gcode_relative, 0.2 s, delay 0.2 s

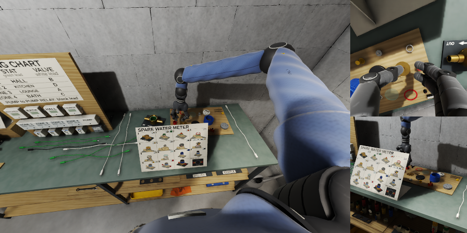R 764 -245 105, 1 1 -100, 59 80 1, 26, tips 0 -24 177, 15 24 178, -15 24 178. Base. Head -16 46. Camera 136 -29 824, 66 -19 -72, -28 -96 0

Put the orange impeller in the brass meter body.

G91 G1 X-22.1 Y-40.0 Z0.6 A0.0 B0.0 C0.0 S25.8
